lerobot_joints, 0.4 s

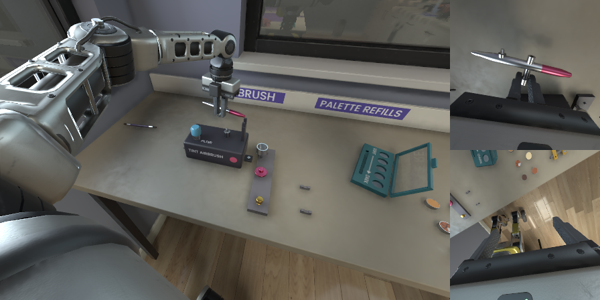R joints -8 131 34 108 -44 95 -144, 334 -282 314, 0 0 -100, 0 -100 0, 110. L joints 96 39 -107 57 101 -85 -161, 563 336 60, -4 2 -100, 3 -100 -2, 14. Torso joints 391. Base. Head 31 45. Camera 110 42 407, 61 37 -70, 52 -86 0
{"right_j1.pos": -8.0, "right_j2.pos": 131.3, "right_j3.pos": 34.1, "right_j4.pos": 108.2, "right_j5.pos": -44.1, "right_j6.pos": 94.7, "right_j7.pos": -143.8, "right_grip.pos": 100, "left_j1.pos": 96.0, "left_j2.pos": 39.0, "left_j3.pos": -106.5, "left_j4.pos": 57.0, "left_j5.pos": 100.5, "left_j6.pos": -84.7, "left_j7.pos": -161.5, "left_grip.pos": 13, "t1.pos": 391.0, "forward.pos": 0.0, "left.pos": 0.0, "turn_left.pos": 0.0, "pan.pos": 31.2, "tilt.pos": 44.5}

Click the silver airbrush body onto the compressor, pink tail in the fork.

{"right_j1.pos": -7.9, "right_j2.pos": 131.3, "right_j3.pos": 34.1, "right_j4.pos": 108.2, "right_j5.pos": -44.1, "right_j6.pos": 94.8, "right_j7.pos": -143.9, "right_grip.pos": 100, "left_j1.pos": 103.2, "left_j2.pos": 52.0, "left_j3.pos": -108.0, "left_j4.pos": 87.0, "left_j5.pos": 84.1, "left_j6.pos": -73.2, "left_j7.pos": -138.7, "left_grip.pos": 0, "t1.pos": 390.8, "forward.pos": 0.0, "left.pos": 0.0, "turn_left.pos": 0.0, "pan.pos": 31.2, "tilt.pos": 44.5}
